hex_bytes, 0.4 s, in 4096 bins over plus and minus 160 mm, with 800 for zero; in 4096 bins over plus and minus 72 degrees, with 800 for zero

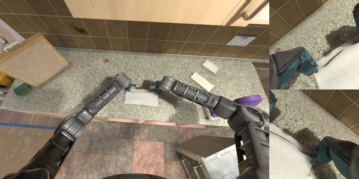R 170 759 274, -2 94 -34, 6 35 94, 0, tips 15 38 125, 22 51 126, 4 50 127, -12 48 122. L -47 758 293, -3 94 -34, -8 -34 -93, 0, tips 16 -41 124, 22 -51 126, 4 -50 127, -12 -48 122. Head 0 69. Camera 1697, 0 93 36, 100 0 0

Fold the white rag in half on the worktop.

8008008008008008009117F564F83C8059B381E80495580E8089417FC8008008008008008001A47EFAD782880255E8187FA5678037FF5CD80B800800
